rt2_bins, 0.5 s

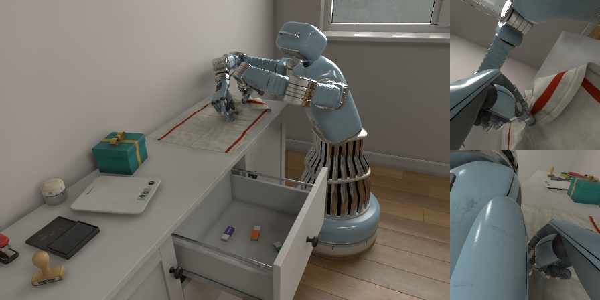R 525 71 244, -51 14 -85, 53 83 -18, 14, tips 17 61 127, 16 115 127, 6 69 81, -9 63 71, -20 61 62. L 452 -36 267, 35 -24 -91, 51 86 -2, 0, tips 19 -77 127, 18 -94 127, 6 -66 75, -10 -65 57, -22 -63 51. Camera 699 1405 806, -8 -88 -48, -99 13 -7

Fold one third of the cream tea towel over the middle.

0 133 132 128 128 128 128 211 128 128 128 128 128 128 128 128 128 128 128 128 128 128 128 128 128 131 128 128 128 255 128 130 129 127 125 129 128 126 128 128 129 131 129 129 131
